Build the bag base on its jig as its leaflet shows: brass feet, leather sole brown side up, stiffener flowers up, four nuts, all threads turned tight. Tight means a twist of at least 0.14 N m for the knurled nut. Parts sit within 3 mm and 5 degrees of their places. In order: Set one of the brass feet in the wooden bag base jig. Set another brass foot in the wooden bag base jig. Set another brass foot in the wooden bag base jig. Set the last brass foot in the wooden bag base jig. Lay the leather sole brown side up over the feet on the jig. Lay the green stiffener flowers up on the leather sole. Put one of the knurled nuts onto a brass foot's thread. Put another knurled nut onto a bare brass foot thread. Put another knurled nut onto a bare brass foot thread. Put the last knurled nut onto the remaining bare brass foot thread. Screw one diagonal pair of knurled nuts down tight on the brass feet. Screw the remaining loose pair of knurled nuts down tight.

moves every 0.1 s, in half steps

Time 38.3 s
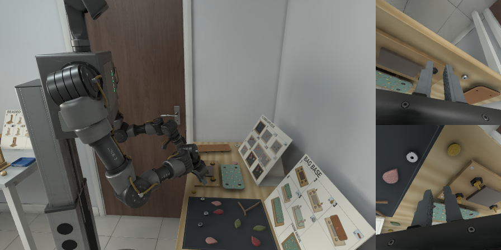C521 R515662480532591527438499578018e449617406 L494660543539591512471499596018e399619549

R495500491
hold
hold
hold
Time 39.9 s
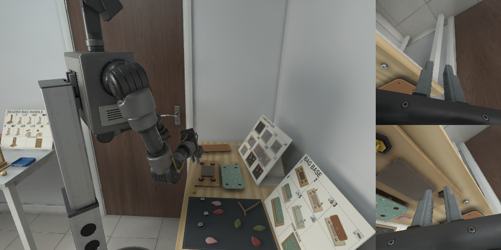C521 R507662535518591538411499545018e478618441 L461660584530591527433499575018e373620549

B512501559
B511501549
R500500497 L501498498 B508500535
R501500496 B505500521
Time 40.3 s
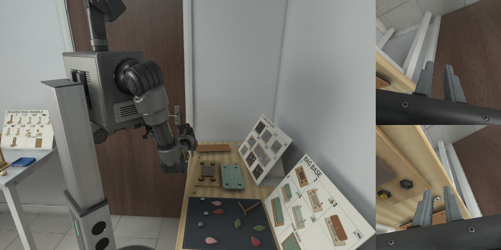C521 R499662552512591540405499531018e484618455 L447660594526591531423500564018e364620546

B503500507
R502498497500502500500 L502498497 B508500491
B519500476
R506502499 L506502502 B532499460
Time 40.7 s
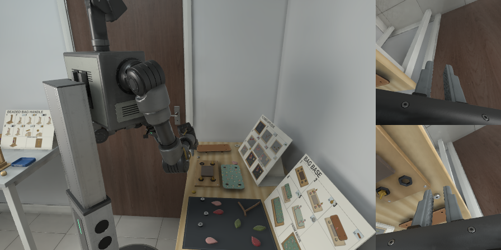C521 R502661553514591540406500533018e486618456 L451659595527591531424500565018e368619550

B543498447
B551497437
L506502499 B558496430
R502500497 B562496425
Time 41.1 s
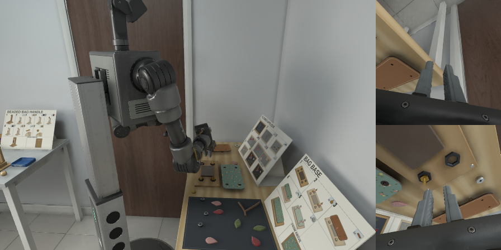C521 R528662549519591537412499547018e498618455 L483660600530591527435500576018e399619569

R502500497 B562496426
L501498498 B562496427
B557496432
B549497441
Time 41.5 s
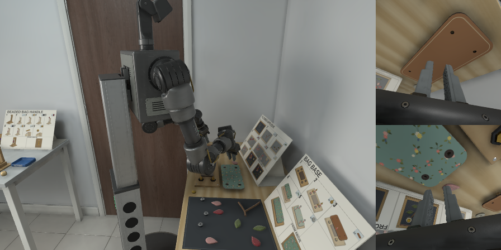C521 R566662536527591531425499567018e513618453 L534660595536592519454499589018e440619584

B540498452
L491496498 B530499465
R494496501 B517499480
L493498502
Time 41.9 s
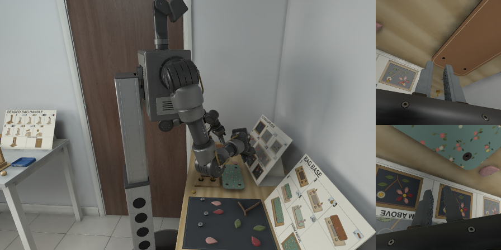C521 R582662527530591528433499574018e520618450 L557660589537592515464499593018e461619589

R495496503
hold
hold
hold
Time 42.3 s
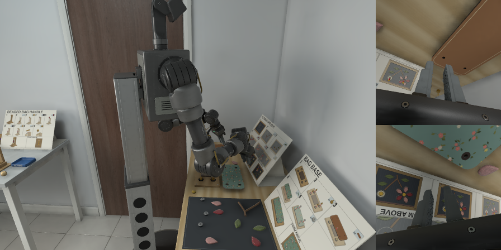C521 R581662527530591528433499574018e520618450 L556660589538591515464499593018e461619589

R503502500
hold
hold
L517500511
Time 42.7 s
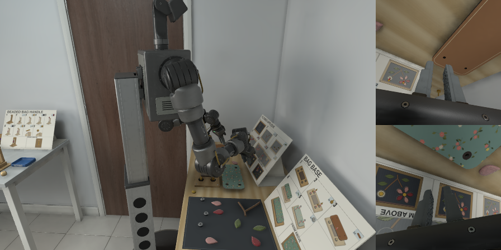C521 R581662527530591528433499574018e520618450 L556660589538591515464499593018e461619589

L541502525501502498503
L569502542
L585504554500502497500
L595502560500504497500
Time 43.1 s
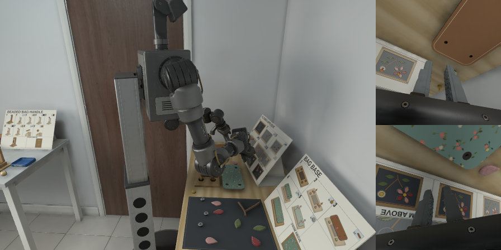C521 R581662527530591528433499574018e520618450 L568661596539591515466499594021e472618591

L597502561
L597502561501504496500
L599502562501504496503
L600504564
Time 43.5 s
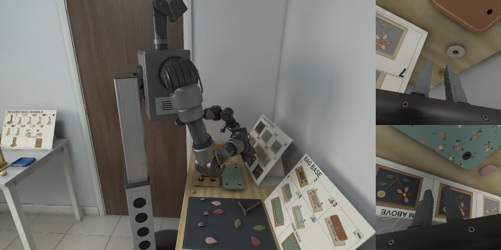C521 R581662527530591528433499574018e520618450 L588662608541590514468500595021e490611598

L599504562502502497505
L594510559501502496500
L583518553501502496500
L557532537
